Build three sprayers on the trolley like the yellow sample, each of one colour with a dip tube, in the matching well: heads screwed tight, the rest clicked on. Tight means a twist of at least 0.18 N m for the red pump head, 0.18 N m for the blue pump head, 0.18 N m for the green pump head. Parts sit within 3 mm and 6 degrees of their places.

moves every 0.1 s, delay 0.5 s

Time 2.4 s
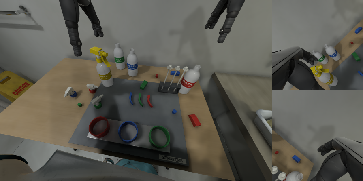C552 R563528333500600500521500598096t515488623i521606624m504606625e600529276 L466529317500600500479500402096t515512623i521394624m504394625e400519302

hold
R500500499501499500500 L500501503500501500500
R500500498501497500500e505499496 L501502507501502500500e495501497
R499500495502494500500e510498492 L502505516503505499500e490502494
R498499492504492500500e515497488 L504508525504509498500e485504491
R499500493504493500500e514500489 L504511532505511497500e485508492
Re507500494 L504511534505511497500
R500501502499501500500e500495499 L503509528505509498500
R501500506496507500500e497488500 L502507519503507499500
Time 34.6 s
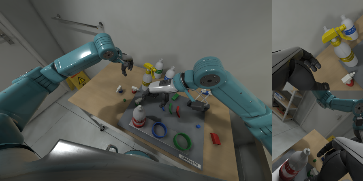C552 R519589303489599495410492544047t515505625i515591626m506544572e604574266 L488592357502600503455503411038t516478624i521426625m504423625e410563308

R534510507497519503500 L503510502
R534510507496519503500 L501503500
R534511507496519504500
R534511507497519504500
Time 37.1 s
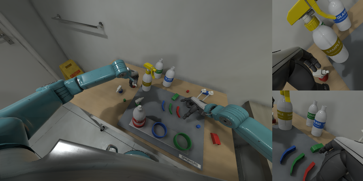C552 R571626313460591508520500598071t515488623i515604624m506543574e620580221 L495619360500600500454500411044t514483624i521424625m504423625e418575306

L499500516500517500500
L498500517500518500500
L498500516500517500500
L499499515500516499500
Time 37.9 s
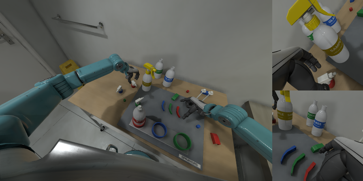C552 R570626314460591508520500598071t515488623i515604624m506543574e620580221 L494620369500600500428500431044t514483624i521424625m504423625e419570309

L500500500500501500500
hold
hold
R500506499t500502501i500496501 L500507500t501497500i500502500m500502500
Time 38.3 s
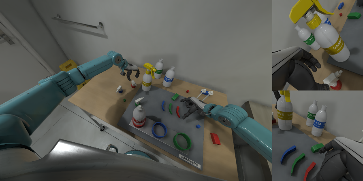C552 R570626314460591508520500598071t515488623i515604624m506543574e620580221 L494620374500600500416500446044t514483624i521424625m504423625e423568311

R500513499t500504501i500494501 L500514500500499500500t501495500i500505500m500505500
R500521500t500504501i500494501 L500521500
R500524501501499499500t500506501 L500525499t500496500i500504500m500505500
R500522500t500506501i500502499 L500523500t500497500i500504500m500505500
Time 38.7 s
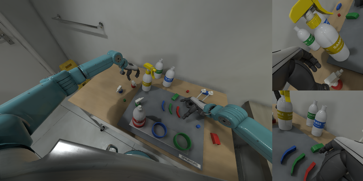C552 R570626314460591508520500598071t515488623i515604624m506543574e620580221 L494619375500600500415500448044t514483624i521424625m504423625e424568311

R500516499i500504498 L500517500t500497500i500504500m500505500
R500508500i500504498 L500508500t500497500i500504500m500505500
R500503500t500501499i500504498 Lt500497500i500504500m500505500
Rt500502499i500509498 Lt500496500i500504500m500505500
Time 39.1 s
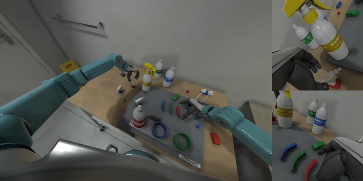C552 R570631313460591508520501598064t515491624i515595627m506543574e619582221 L494624375500600500415500447037t515479624i521427625m504427625e425570311

Rt500503500 Lt500496500i500504500m500505500
Rt500504500 Lt500496500i500504500m500505500
Rt500505500 Lt500496500i500504500m500505500
Lt500496500i500504500m500505500
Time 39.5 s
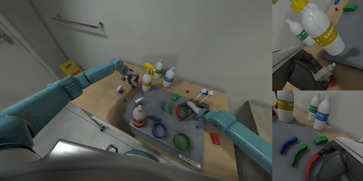C552 R570638313461592508519500598056t516497625i515593627m506543574e617585220 L494632375500600500415500447028t515476624i521432625m504433625e427573310

Rt500504500 Lt500501500i500505500m500501500
Rt499504500 Lt500499500i500501500
Rt499504500 Lt500494499i500502499m500502499
Lt501488497i500504498m500503498
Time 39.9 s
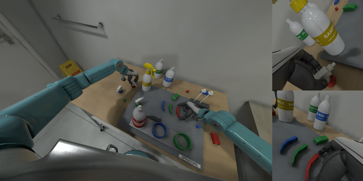C552 R570638313461592508519500598057t516500625i515600625m506543574e616585220 L494632375500600500415500447019t516472624i521437625m504439625e427573310

Rt500503500 Lt501487496i500506498m500504498
Rt500503500
Rt500503500 Li499507498m500506498
Rt500503500 Lt500489497
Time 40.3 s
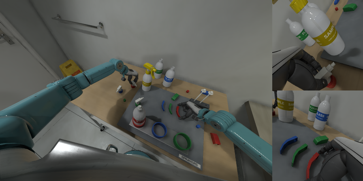C552 R570638313461592508519500598053t516505625i515601625m506543574e616585220 L494632375500600500415500447016t515472625i521440626m504441626e427573310

Rt500503500
Rt500503500
hold
Rt500502500
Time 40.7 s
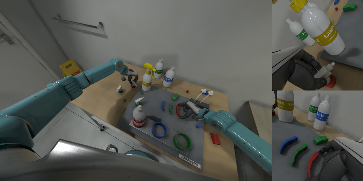C552 R570638313461592508519500598049t515509625i515601625m506543574e616585220 L494632375500600500415500447014t516469624i521440625m504441625e427573310

Rt500502500
Rt500502500
Rt500502500
hold
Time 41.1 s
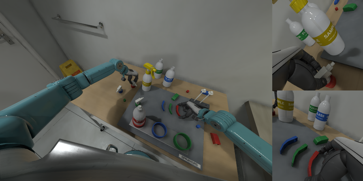C552 R570638313461592508519500598046t515512625i515601625m506543574e616585220 L494632375500600500415500447013t516469624i521440625m504442625e427573310

hold
Rt500498500i500499500
Rt500502499i500495501m500500499
R500498500t500501500i500498500m499500500 L500499500
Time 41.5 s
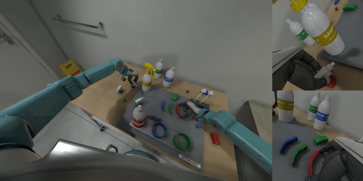C552 R570638313461592508519500598044t515514625i515601625m506543574e616585220 L494632375500600500415500447013t516469624i520440625m504442625e427573310

R500494500i500500499 L500495500
R498488501t500502500i500503498m500500501 L500489500500499500500
R494480502501500498500i500504498 L500481498498499501500
R489477503503499497500i500504498e502498507 L500479497496498501500
